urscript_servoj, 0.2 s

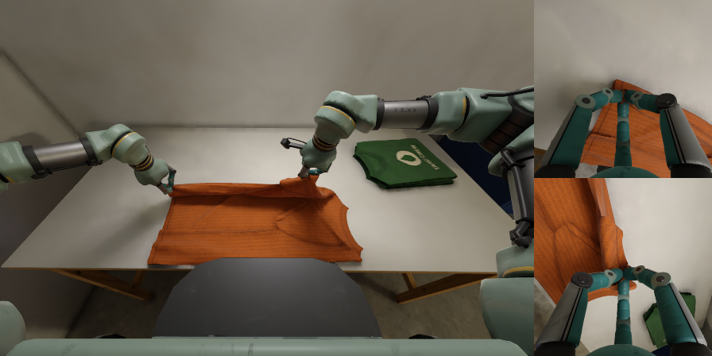R joints 102 36 -101 115 -125 90 -83, 504 -127 975, 27 6 -96, 72 -68 16, 2, tips 0 -9 144, 8 4 144, -8 6 144. L joints 95 60 -110 103 -122 77 -5, 521 359 879, 22 0 -98, 85 -50 19, 2, tips 0 10 143, 7 -3 143, -7 -4 143. Torso joints 358. Base. Head 0 48. Camera 105 1 1391, 67 0 -75, 0 -100 0
servoj([1.7731, 0.6253, -1.7676, 2.0101, -2.1835, 1.5709, -1.4512]) # right
rq_move(251) # right
set_thumb([0.000, -0.009, 0.144]) # right
set_index([0.008, 0.004, 0.144]) # right
set_middle([-0.008, 0.006, 0.144]) # right
servoj([1.6580, 1.0408, -1.9244, 1.7953, -2.1332, 1.3362, -0.0864]) # left
rq_move(252) # left
set_thumb([0.000, 0.010, 0.143]) # left
set_index([0.007, -0.003, 0.143]) # left
set_middle([-0.007, -0.004, 0.143]) # left
set_torso([0.358])
set_base([0.000, 0.000, 0.0000])
set_head([0.0008, 0.8365])

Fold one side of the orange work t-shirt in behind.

servoj([1.7640, 0.6364, -1.7731, 2.0775, -2.2191, 1.5863, -1.3722]) # right
rq_move(234) # right
set_thumb([0.000, 0.008, 0.134]) # right
set_index([-0.015, -0.008, 0.127]) # right
set_middle([0.015, -0.009, 0.126]) # right
servoj([1.6481, 1.0624, -1.9229, 1.8349, -2.1690, 1.3147, -0.0466]) # left
rq_move(238) # left
set_thumb([0.000, -0.005, 0.134]) # left
set_index([-0.015, 0.008, 0.127]) # left
set_middle([0.015, 0.009, 0.126]) # left
set_base([0.000, 0.000, -0.0001])
set_head([-0.0008, 0.8359])
